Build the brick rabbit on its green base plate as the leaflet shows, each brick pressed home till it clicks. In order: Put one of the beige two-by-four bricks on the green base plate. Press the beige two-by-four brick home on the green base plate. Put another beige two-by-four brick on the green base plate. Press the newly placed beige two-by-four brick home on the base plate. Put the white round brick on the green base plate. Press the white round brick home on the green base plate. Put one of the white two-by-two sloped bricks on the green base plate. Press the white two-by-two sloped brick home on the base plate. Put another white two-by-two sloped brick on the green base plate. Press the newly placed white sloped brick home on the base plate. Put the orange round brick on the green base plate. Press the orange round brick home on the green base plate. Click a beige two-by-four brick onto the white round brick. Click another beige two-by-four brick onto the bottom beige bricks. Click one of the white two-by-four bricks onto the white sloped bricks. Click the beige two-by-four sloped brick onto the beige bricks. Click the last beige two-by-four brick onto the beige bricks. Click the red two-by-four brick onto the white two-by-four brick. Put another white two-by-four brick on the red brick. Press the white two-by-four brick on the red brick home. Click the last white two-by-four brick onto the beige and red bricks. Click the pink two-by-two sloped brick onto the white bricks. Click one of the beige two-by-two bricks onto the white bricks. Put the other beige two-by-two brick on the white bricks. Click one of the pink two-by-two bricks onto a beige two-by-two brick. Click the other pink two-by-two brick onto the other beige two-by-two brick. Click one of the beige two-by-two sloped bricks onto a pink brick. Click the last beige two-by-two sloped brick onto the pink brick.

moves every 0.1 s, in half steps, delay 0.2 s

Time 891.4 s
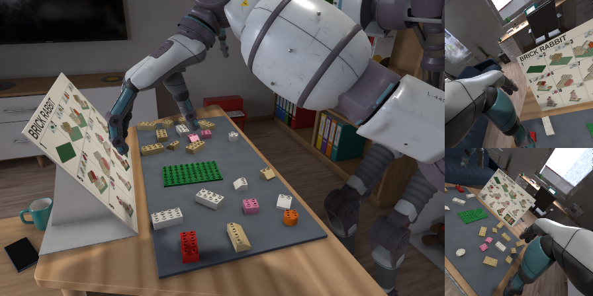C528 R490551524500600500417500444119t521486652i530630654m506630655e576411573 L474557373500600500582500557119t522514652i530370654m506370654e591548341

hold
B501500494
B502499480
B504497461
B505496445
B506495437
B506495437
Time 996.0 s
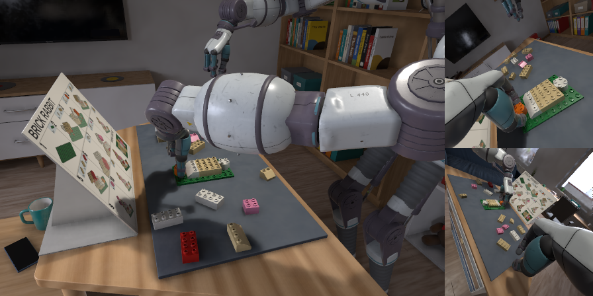C528 R497573534500600500438500422004t521540653i524575655m508554593e593512635 L473607424499600503526504404013t522466653i524420655m509444579e578539353

L500504496
L500508496
L501512498
L501514498
L501514498
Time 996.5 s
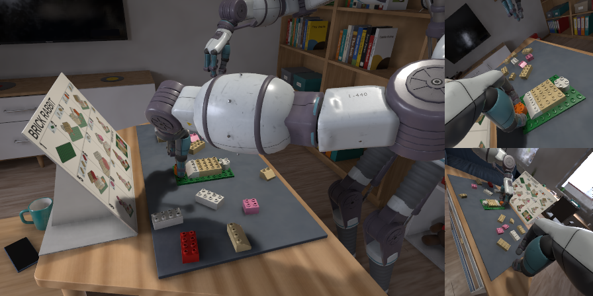C528 R497572534500600500438500422004t521540653i524575655m508554593e593512635 L473607425499600504526504404013t523465653i523419655m509444579e578539354

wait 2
L499506497t503477493i504524492
L499500497t502482495i502519494
L501500498t501494499i501506499
L501500498t500501500i500499500
hold
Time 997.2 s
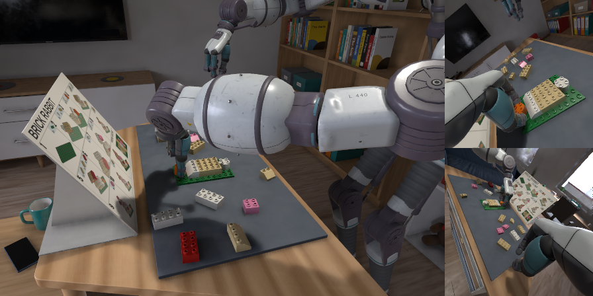C528 R497573534500600500438500422004t521540653i524575655m508554593e593512634 L473607425499600503526504404013t523465653i523419655m509444579e578539354

Lt500501500
Lt500501500i500500499
Lt500503500i500498500
Lt500507500i499494500m500501504
Li499493500m500500507
Lt499503500i499496500m500500507
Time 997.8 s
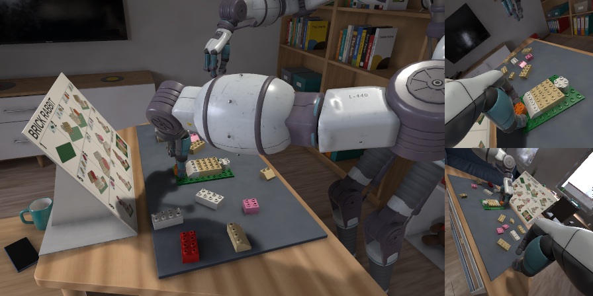C528 R497573534500600500438500422004t521540653i524575655m508554593e593512634 L473607425499600503526503404018t522468653i523415655m509444579e578539353

L500496500i499500500m500500507
L500486500i500501500m500501506
L498474499t499498500i500502500m500501506
L500466500502496501500t500495500i501505500e499482486
L500466500503492499500i501506500
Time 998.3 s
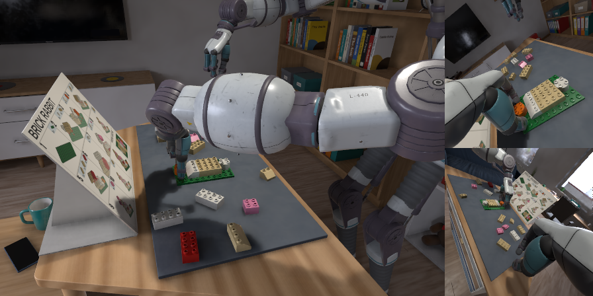C528 R497573534500600500438500422004t521540653i524575655m508554593e593512634 L473606425499600503526503404025t522473653i522411655m509445589e578539353

L500478500503488499500t500496500i500506500
L500494500504488500500t500497500i500506500
L500504500504488500500t500497500i501506500
L499502502504488500500t500497500i501506500
L501500503503488499500t500496500i501506500
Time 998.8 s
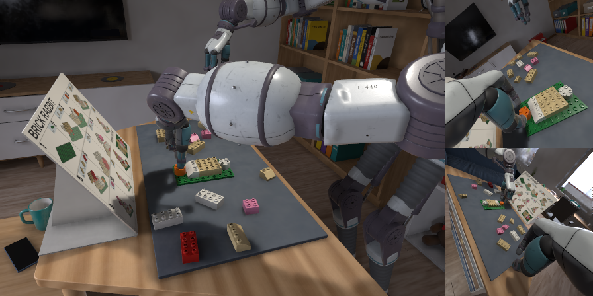C528 R497573534500600500438500422004t521540653i524575655m508554593e593512635 L473600425498600505533505406015t521467653i523418655m509446593e579536350

L502502501503488499500t500496500i501506500
L500504500502492501500t500496500i501506500
Lt499496500i500504500
L500502500t500496500
L500502500t500496500
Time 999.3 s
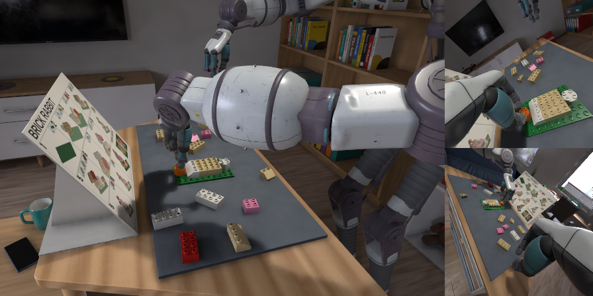C528 R497573534500600500438500422004t521540653i524575655m508554593e593512634 L473601425498600507542508410005t522462653i524427655m509446593e582538348

L500506500497500498500t500496500
L499510502493500496500t500498500
L498514503490500494500t500497499i501504498m500500499
L497518505487500495500t500499500i500500499m499500500
L499518506489500496500t500499500i500502500m499500500
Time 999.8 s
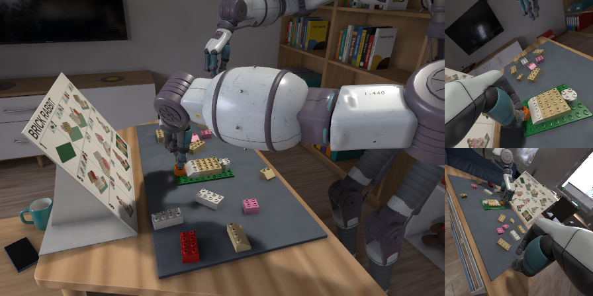C528 R497572534500600500438500422004t521540653i524575655m508554593e593512635 L473602425499600505542505409000t522456653i524430655m509446593e581538349

L499520502493500496500t501494499i501506499m500500498
L498520499t501487496i502511496m501500496
L499518497500500500500t501485495i502513495
L503516495509500505500t501489497i502510497m500500496
L507516492517500510500t500490497i501508497m500500496
